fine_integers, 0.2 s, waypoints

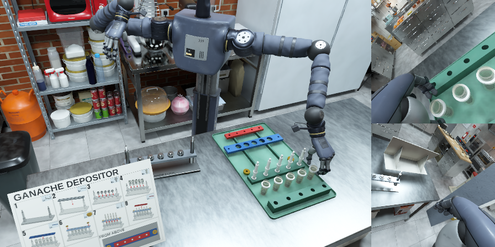R 380 -270 402, 0 0 -100, 100 0 0, 96, tips 15 -12 123, 21 106 124, 4 106 125, -13 107 122, -28 104 102. L 389 664 75, 0 0 -100, -71 -71 0, 46, tips 15 -16 124, 24 -77 125, 7 -77 126, -10 -41 66, -21 -39 60. Base. Camera 1364 475 914, -74 -31 -60, -40 92 2
37991,-26965,40203,-22208,-22212,12,9600,1494,-1206,12306,2111,10567,12423,394,10634,12532,-1255,10671,12162,-2816,10437,10222,38910,66384,7504,28980,-12035,6,4629,1485,-1608,12437,2382,-7726,12526,665,-7748,12568,-1005,-4051,6603,-2113,-3910,5955,0,0,0

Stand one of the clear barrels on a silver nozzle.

37933,-27038,40205,-22209,-22212,2,9600,1492,-1200,12307,2112,10562,12425,393,10631,12533,-1256,10666,12164,-2816,10434,10224,38832,66351,6587,29005,-12028,16,4276,1485,-1708,12437,2282,-7726,12526,665,-7648,12568,-1017,-4032,6545,-2113,-3910,6055,0,2,-2
